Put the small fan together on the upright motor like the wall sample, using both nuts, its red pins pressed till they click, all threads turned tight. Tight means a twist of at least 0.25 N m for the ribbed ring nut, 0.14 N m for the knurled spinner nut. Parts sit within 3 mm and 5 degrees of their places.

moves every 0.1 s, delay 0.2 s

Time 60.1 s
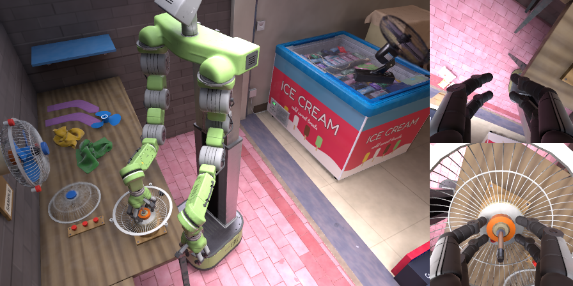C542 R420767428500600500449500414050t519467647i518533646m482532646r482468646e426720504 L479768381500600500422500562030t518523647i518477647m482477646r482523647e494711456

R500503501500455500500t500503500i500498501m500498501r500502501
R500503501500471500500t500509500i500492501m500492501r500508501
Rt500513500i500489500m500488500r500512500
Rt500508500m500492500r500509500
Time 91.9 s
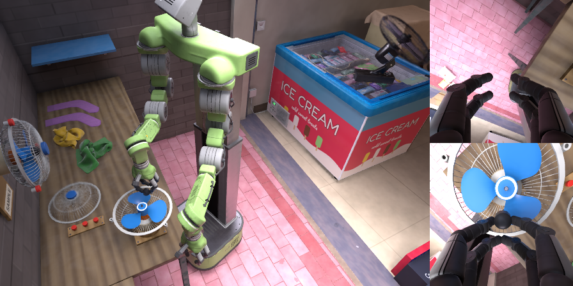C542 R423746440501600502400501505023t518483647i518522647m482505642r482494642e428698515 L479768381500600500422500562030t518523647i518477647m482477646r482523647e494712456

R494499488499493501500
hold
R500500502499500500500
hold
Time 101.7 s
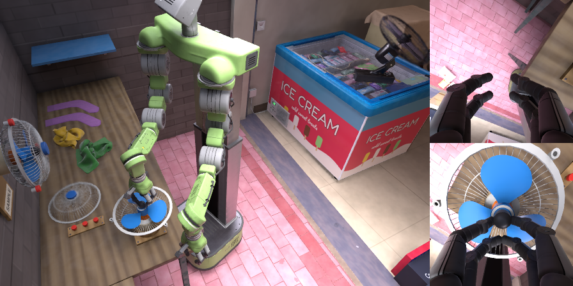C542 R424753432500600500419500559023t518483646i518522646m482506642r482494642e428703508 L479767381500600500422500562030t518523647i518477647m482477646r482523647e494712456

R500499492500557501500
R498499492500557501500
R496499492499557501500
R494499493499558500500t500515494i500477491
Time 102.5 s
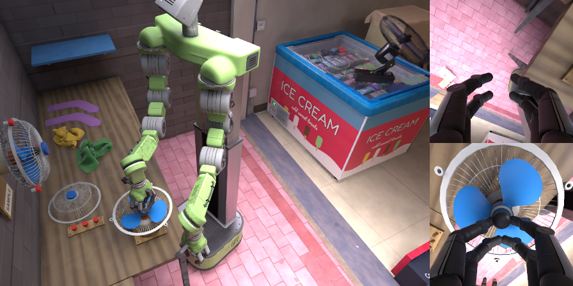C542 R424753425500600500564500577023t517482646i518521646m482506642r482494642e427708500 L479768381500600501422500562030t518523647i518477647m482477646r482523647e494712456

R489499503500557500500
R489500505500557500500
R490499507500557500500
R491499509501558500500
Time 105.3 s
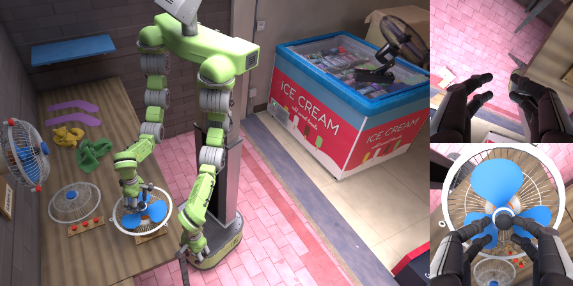C542 R416753430500600501499501400036t519474647i518527646m482525646r482474646e424715501 L479768381500600500422500562030t518523647i518477647m482477646r482523647e494711456

R504499494500444500500
R505499494499444499500
R506499495499444499500
R507499497500444500500
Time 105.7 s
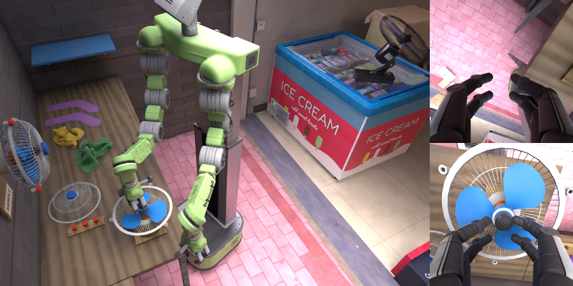C542 R417753426500600501580500440036t519474647i518526647m482526646r482474646e425712499 L479768381500600500422500562030t518523647i518477647m482477646r482523647e494711457

R508500499500444501500
R509499500499444500500
R509499502499444500500
R509499504500444500500
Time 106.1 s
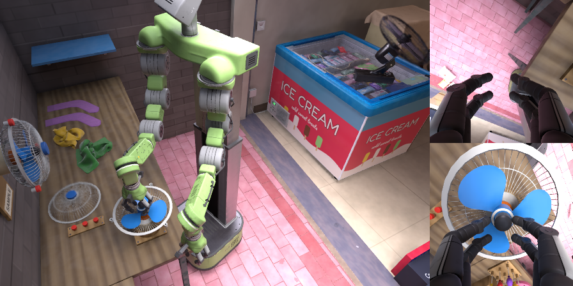C542 R420753424500600500598500517036t519474647i518526647m482526646r482474646e426709499 L479768381500600500422500562030t518523647i518477647m482477646r482523647e494711456

R508499506500443500500
R507499507500443500500
R506500508500444500500
R504499509500444500500
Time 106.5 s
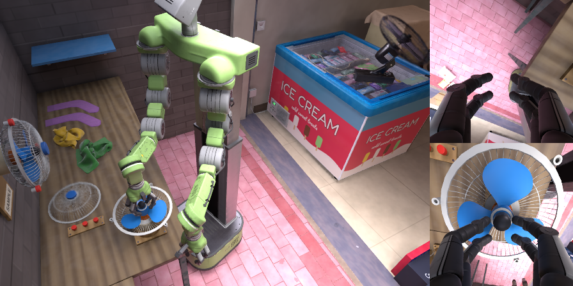C542 R423753425500600500562500578036t519474647i518526647m482526646r482474646e428707501 L479768381500600500422500562030t518523647i518477647m482477646r482523647e494711456

R503499511500444500500
R501499511500444500500
R499500510500444500500
R497500510500444500500
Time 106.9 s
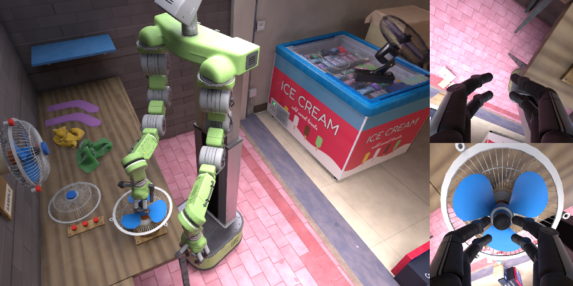C542 R425753429500600500475500597036t519474647i518526647m482526646r482474646e428705505 L479768381500600501422500562030t518523647i518477647m482477646r482523647e494711456

R495500509500443500500
R494499508500443500500
R493499507500443500500
R492499505500444500500
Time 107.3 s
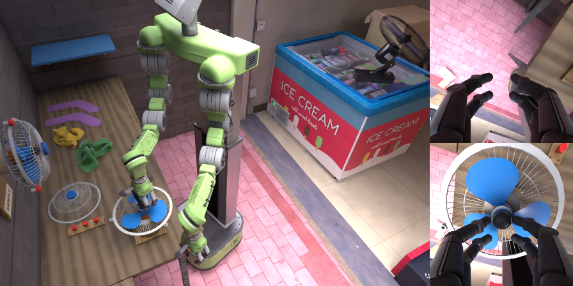C542 R423753432500600500417500557036t519474647i518526647m482526646r482474646e428703509 L479768381500600500422500562030t518523647i518477647m482477646r482523647e494711456

R491499503500444500500
R491499502500447500500t500503500i500497500m500498500r500502500
R495500502500466500500t500509500i500492500m500492500r500508500
Rt500511500i500488500m500489500r500511500
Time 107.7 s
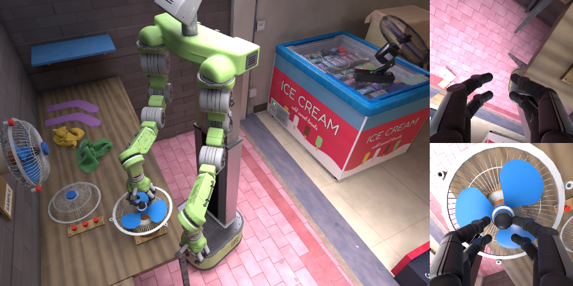C542 R420753433500600500402500479036t519474647i518526647m482526646r482474646e426699510 L479768381500600500422500562030t518523647i518477647m482477646r482523647e494711456

R500499501500498500500t500502499i500495499m500497499r500503499
Rt500503497i500488495m500492496r500508496
Rt500509494i500480491m500486493r500514493
Rt500511495i500478491m500485493r500515493
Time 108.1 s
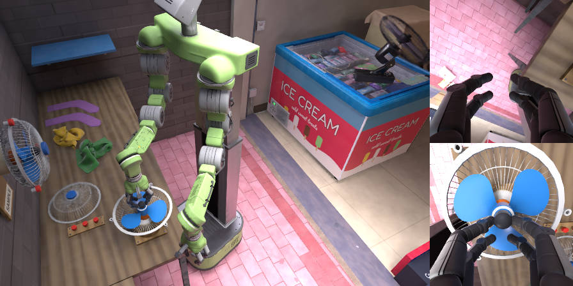C542 R419753433500600500409500459025t519482646i518523647m482517645r482483645e426698510 L479768381500600500422500562030t518523647i518477647m482477646r482523647e494711456

Rt500513496i500475491m500486495r500514495
Rm500493498r500508498
hold
hold
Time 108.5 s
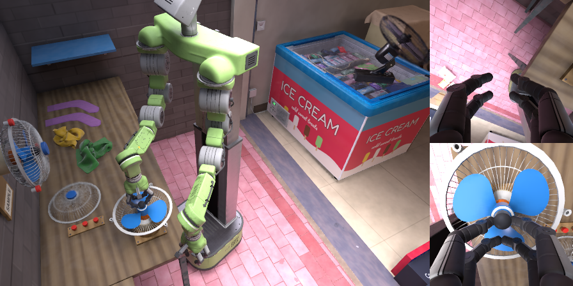C542 R419753433500600500409500459023t518484645i518522647m482506641r482494641e426698510 L479768381500600500422500562030t518523647i518477647m482477646r482523647e494711456

R505499502500523500500t500512495i500475490m500493497
R509499502500546500500
R510499500500557500500
R510499498500557500500
R509499497499556500500
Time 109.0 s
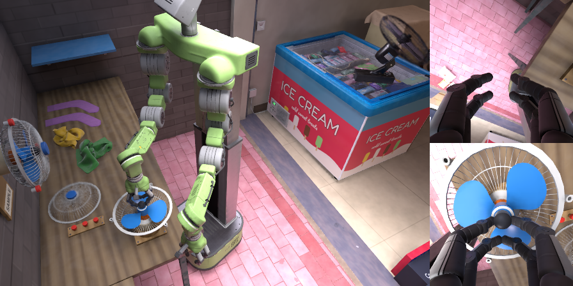C542 R421753433500600500401500511022t518483645i518522647m482506641r482494641e427701510 L479768381500600500422500562030t518523647i518477647m482477646r482523647e494711456

R507499495499557500500
R505499494500557500500
R504499493500556500500
R501499492500556500500
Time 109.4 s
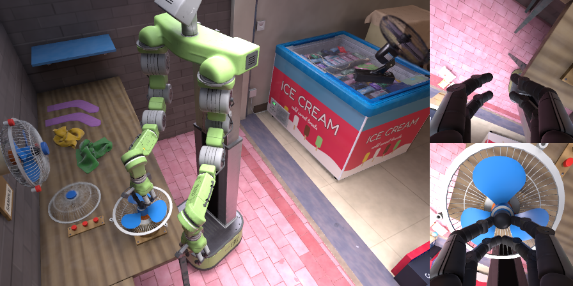C542 R424753431500600500433500574022t518483646i518521646m482506641r482494641e428704507 L479768381500600500422500562030t518523647i518477647m482477646r482523647e494711456

R499499492500557500500
R497499493500557500500
R495499493500557501500
R493499495500557501500
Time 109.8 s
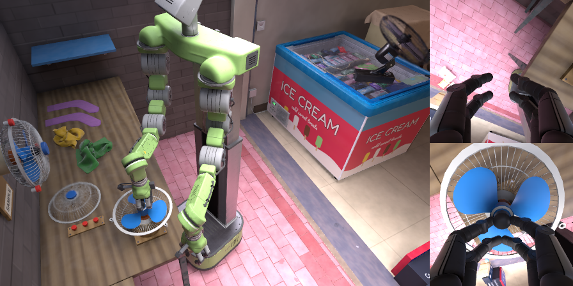C542 R425753428500600500508500600022t518483646i518521646m482506641r482494641e428707503 L479768381500600500422500562030t518523647i518477647m482477646r482523647e494711456

R492499496500557501500
R491499498499557500500
R490499500499557500500
R489499502500557500500
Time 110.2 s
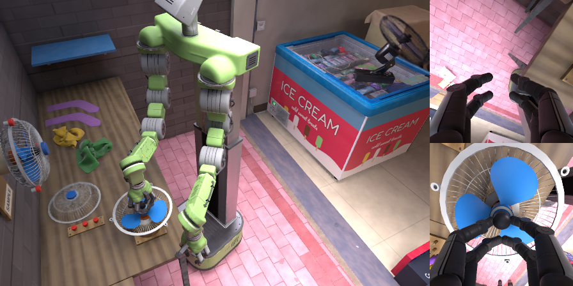C542 R423753424500600500579500562022t518482646i518521646m482506641r482494641e427709499 L479768381500600500422500562030t518523647i518477647m482477646r482523647e494711457

R489500504501557500500
R490499507501557500500
R491499509500557500500
R492500510500557500500
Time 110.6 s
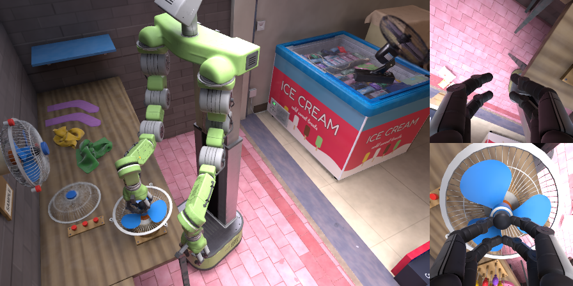C542 R419753424500600500597500474022t518483646i518521646m482506641r482494641e425711498 L479768381500600501422500562030t518523647i518477647m482477646r482523647e494711457

R494499512500557500500
R496499513501556500500
R498500513501556500500
R501500513500556500500
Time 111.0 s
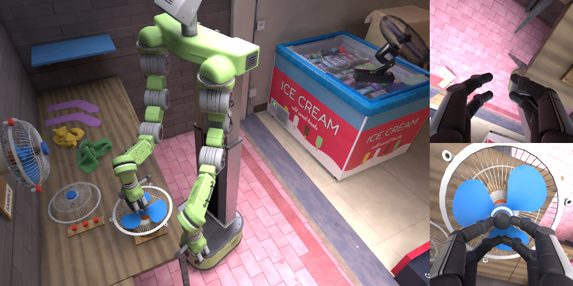C542 R416753426500600500555500416022t518484645i518522647m482506641r482494641e424715500 L479768381500600500422500562030t518523647i518477647m482477646r482523647e494711457

R503500513500557500500
R505499512500557499500
R506499511500552499500t500509497i499481494m500495498r500505498
R505499507500533499500t500503499i500493498m500498499r500502499
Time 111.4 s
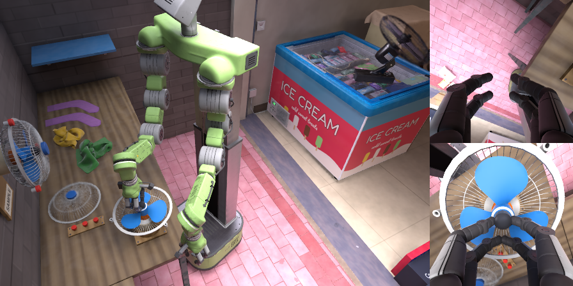C542 R415753430500600500476500403022t518484645i518522647m482506641r482494641e424718503 L479768381500600500422500562030t518523647i518477647m482477646r482523647e494711457

R503499504500513500500t500499500i500501500m500501500r500499500
Rt500499500m500501500r500499500
Rt500498500i500501500m500502500r500498500
Rt500497500i500501500m500502500r500498500
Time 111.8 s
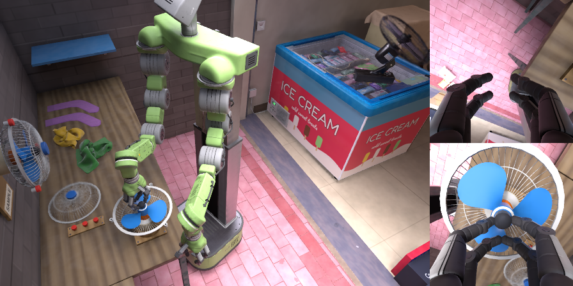C542 R417753432500600500439500421026t518483646i518524647m482507642r482493642e425719504 L479768381500600500422500562030t518523647i518477647m482477646r482523647e494711457

R500500502t500494500i500504499m500508501r500491501
Rt500494500i500504499m500513503r500487503
Rt500496501m500513504r500486504
Rt500498501i500501500m500510503r500490503e499487502
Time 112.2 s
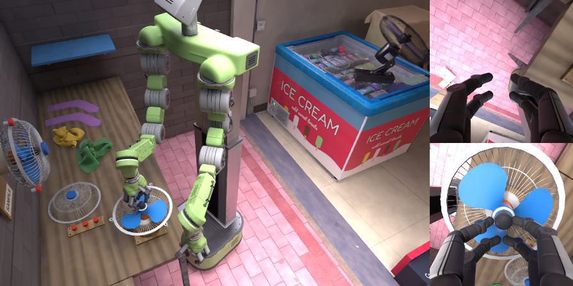C542 R417754432500600500439500420033t518478646i518527647m482512642r482488642e425719504 L479768381500600501422500562030t518523647i518477647m482477646r482523647e494711457

R500499501500496500500i500498500m500506502r500494502
R498499498500477500500t500499500i500497500r500496501
R496499495500456500500m500502501
R496499494500446500500
